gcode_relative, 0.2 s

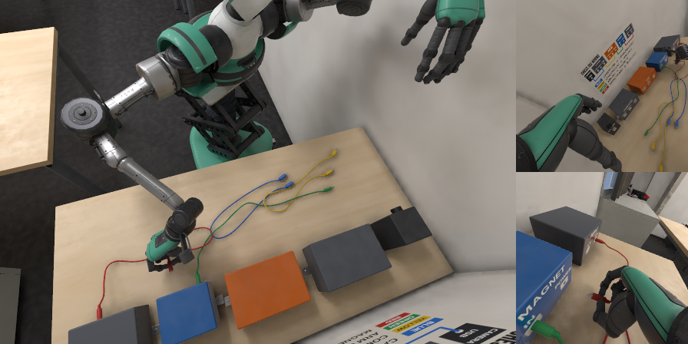R 417 -635 772, 29 -18 -94, -53 -85 0, 1, tips 18 35 107, 22 56 109, 6 45 62, -10 43 56, -22 42 51. L 595 -11 1220, 4 -7 -100, -61 78 -8, 96, tips 15 12 123, 21 -106 124, 4 -106 125, -13 -107 122, -28 -104 102. Base. Camera 616 -536 1516, -25 37 -90, 75 66 6

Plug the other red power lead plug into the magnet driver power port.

T1 G91 G1 X1.9 Y-1.4 Z-1.2 A0.0 B0.0 C0.0 S0.4
